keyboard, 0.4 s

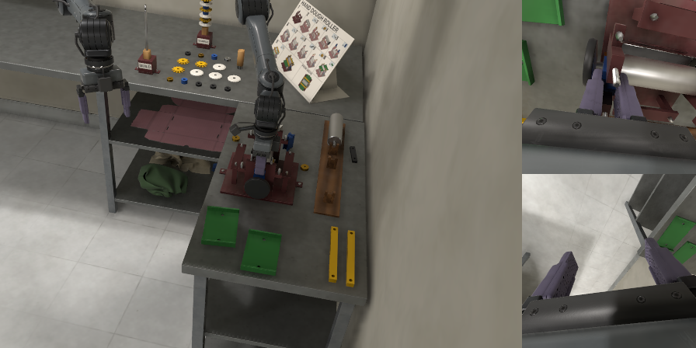R -324 772 1157, 8 98 -16, 90 0 44, 94. L 98 969 1236, 0 100 0, 14 0 99, 20. Base. Camera 1084, 6 62 78, 99 -10 0

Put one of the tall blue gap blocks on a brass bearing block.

L> z11
